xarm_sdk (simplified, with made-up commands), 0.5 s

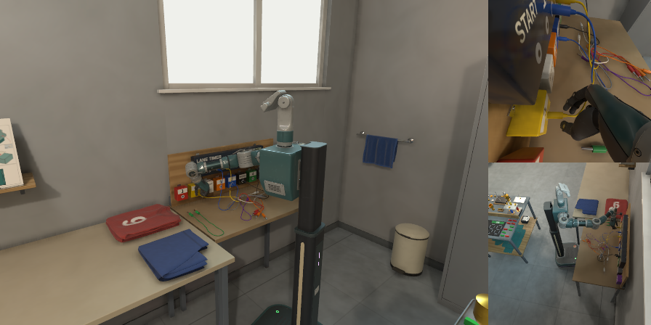R 672 -36 880, 47 -2 -88, -52 -81 -26, 21, tips 15 29 124, 24 64 126, 6 65 125, -10 40 65, -22 40 58. Base. Camera -601 1145 1556, 59 -76 -26, -79 -61 0
arm.set_servo_cartesian([672.1, -36.3, 879.6, -163.8, -23.2, -39.2])
arm.set_gripper_position(183)
arm.move_thumb(15.3, 28.9, 124.5)
arm.move_index(24.3, 63.9, 126.0)
arm.move_middle(6.0, 65.3, 125.2)
arm.move_ring(-10.0, 40.0, 64.7)
arm.move_little(-21.6, 39.5, 58.2)
base.move(0.0, 0.0, 0.0)

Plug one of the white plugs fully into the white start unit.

arm.set_servo_cartesian([660.0, -35.4, 899.8, -163.7, -23.2, -39.1])
arm.set_gripper_position(257)
arm.move_thumb(15.1, 24.4, 124.3)
arm.move_index(23.3, 68.9, 125.0)
arm.move_middle(6.0, 68.3, 124.9)
arm.move_ring(-10.1, 40.6, 65.1)
arm.move_little(-21.6, 39.5, 59.9)
base.move(-0.7, 0.0, 0.0)
